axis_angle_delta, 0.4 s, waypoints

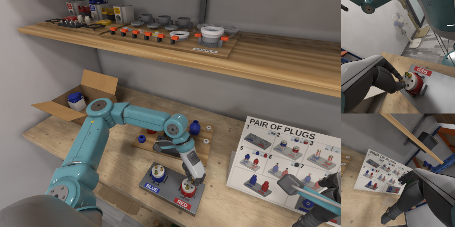R 491 -75 342, 9 11 -99, 99 6 10, 96, tips 15 -12 123, 21 106 124, 4 106 125. L 431 173 95, 4 -2 -100, -9 100 -2, 0, tips 15 -35 124, 16 -56 125, 7 -44 66. Base. Camera 202 -31 668, 42 64 -65, 84 -55 0

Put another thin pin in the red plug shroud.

right position: 0.0 0.0 0.0
left position: 0.0 0.0 0.7; rotation: 0.67 0.58 -0.46 0.1; gripper: 0.8; thumb: 0.0 0.5 0.0; index: -0.1 -0.7 0.0; middle: 0.0 0.0 0.2
base: 0.0 0.0 0.0
